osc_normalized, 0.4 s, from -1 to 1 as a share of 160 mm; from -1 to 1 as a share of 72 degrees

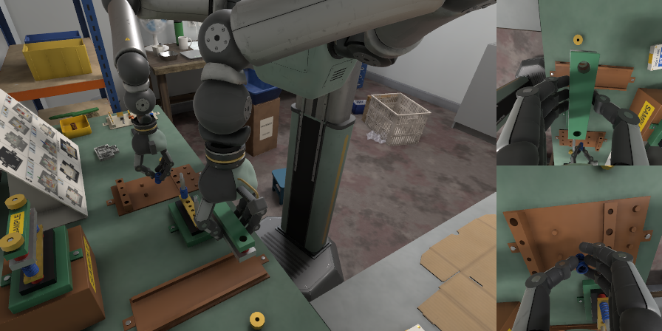R 484 -150 64, 0 0 -100, -97 23 0, 8, tips 0 -10 142, 23 9 144, 0 15 146, -23 12 145. L 529 268 203, 0 1 -100, 98 -21 -1, 25, tips 0 22 145, 23 -21 145, 0 -21 146, -23 -21 146. Base. Camera 750 564 600, -54 -61 -58, -75 66 0

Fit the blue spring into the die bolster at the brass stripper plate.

[0.002, 0.157, 0.574, 0.000, 0.000, 0.000, 0.89, 0.000, -0.042, 0.025, 0.000, 0.024, 0.013, 0.000, 0.018, 0.010, 0.000, 0.016, 0.010, -0.002, -0.003, 0.002, 0.000, 0.000, 0.000, 0.83, 0.000, 0.000, 0.000, 0.000, 0.000, 0.006, 0.000, 0.000, 0.000, 0.000, 0.002, -0.007, 0.000, 0.000, 0.000]
